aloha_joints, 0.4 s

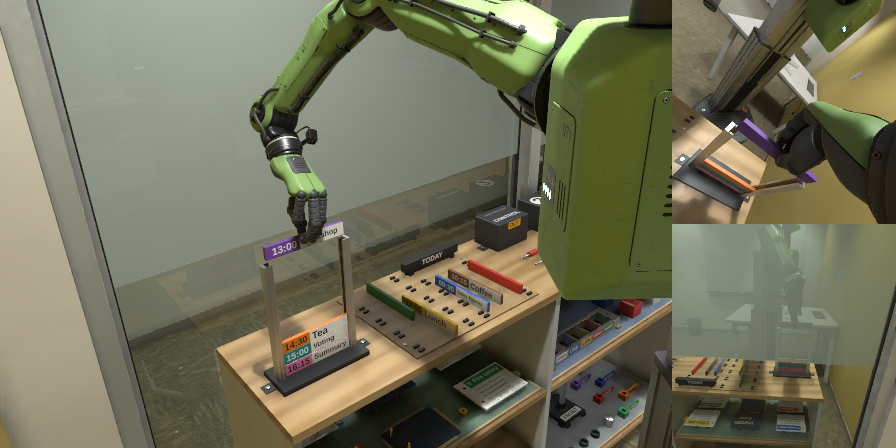R joints -59 135 76 75 15, 436 -370 276, 12 18 -98, -62 78 7, 3, tips 15 38 123, 24 56 125, 6 56 125, -10 39 58. Torso joints 779. Base. Camera 291 529 698, 9 -91 -41, -100 -7 -7
[-1.028, 2.360, 1.325, 1.306, 0.259, 0.03, 0.015, 0.038, 0.123, 0.024, 0.056, 0.125, 0.006, 0.056, 0.125, -0.010, 0.039, 0.058, 0.779, 0.000, 0.000, 0.000]

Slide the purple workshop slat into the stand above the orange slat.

[-1.056, 2.365, 1.350, 1.230, 0.241, 0.00, 0.017, 0.049, 0.119, 0.023, 0.050, 0.123, 0.006, 0.050, 0.122, -0.010, 0.039, 0.058, 0.781, 0.000, 0.000, 0.000]
